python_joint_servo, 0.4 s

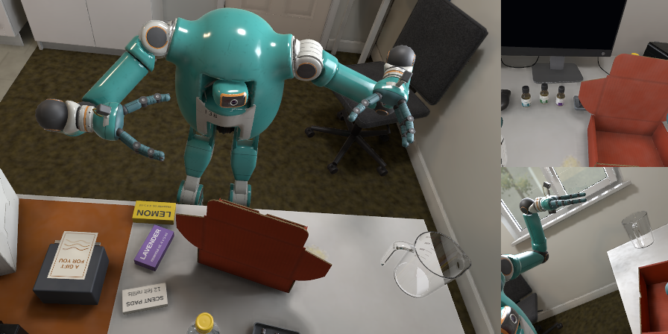R joints 56 41 6 95 -55 86 -107, 455 -132 363, -12 99 -7, 91 8 -41, 126, tips 0 -75 146, 12 74 147, -12 74 147. L joints 7 66 62 133 88 -75 111, 391 398 394, 92 -28 -29, -25 -96 12, 126, tips 0 75 145, 12 -74 147, -12 -74 147. Torso joints 464. Base. Camera 1083 46 991, -65 5 -76, -6 99 12
right.servo_j([0.975, 0.724, 0.101, 1.658, -0.959, 1.494, -1.869])
right.gripper.move(0.126)
right.move_thumb(0.000, -0.075, 0.146)
right.move_index(0.012, 0.074, 0.147)
right.move_middle(-0.012, 0.074, 0.147)
left.servo_j([0.118, 1.157, 1.080, 2.318, 1.535, -1.306, 1.937])
left.gripper.move(0.126)
left.move_thumb(0.000, 0.075, 0.145)
left.move_index(0.012, -0.074, 0.147)
left.move_middle(-0.012, -0.074, 0.147)
torso.move(0.464)
base.move(0.000, 0.000, 0.000)

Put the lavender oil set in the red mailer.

right.servo_j([0.972, 0.726, 0.105, 1.661, -0.957, 1.495, -1.869])
left.servo_j([0.119, 1.160, 1.082, 2.323, 1.535, -1.308, 1.943])
base.move(0.007, 0.028, 0.038)
